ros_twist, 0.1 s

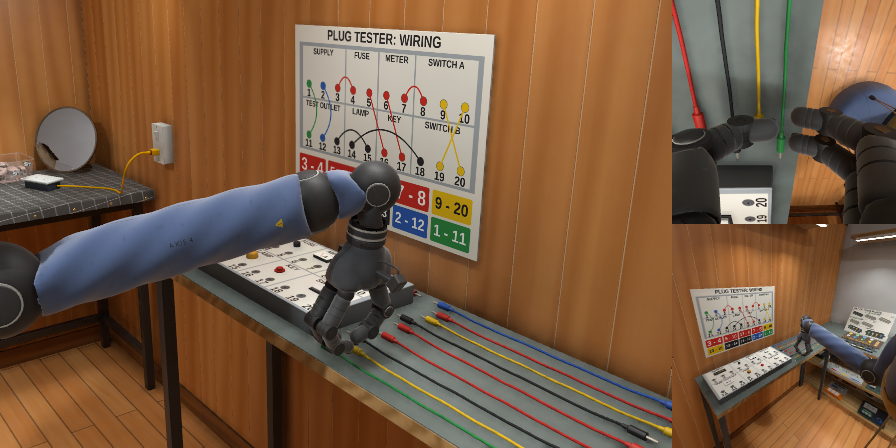R 759 -289 32, -8 11 -99, -98 -17 6, 11, tips 0 -17 158, 15 16 160, -15 16 160. Base. Camera 244 -1148 546, 47 83 -30, 87 -49 1

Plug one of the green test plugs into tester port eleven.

twist: {linear: {x: 0.002, y: -0.026, z: -0.076}, angular: {x: 0.08, y: -0.01, z: 0.01}}
gripper: {position: 0.010}
thumb: {thumb_x: 0.000, thumb_y: 0.000, thumb_z: 0.000}
index: {index_x: 0.000, index_y: 0.000, index_z: 0.000}
middle: {middle_x: 0.000, middle_y: 0.000, middle_z: 0.000}
cmd_vel: {linear: {x: 0.000, y: 0.000}, angular: {z: 0.00}}
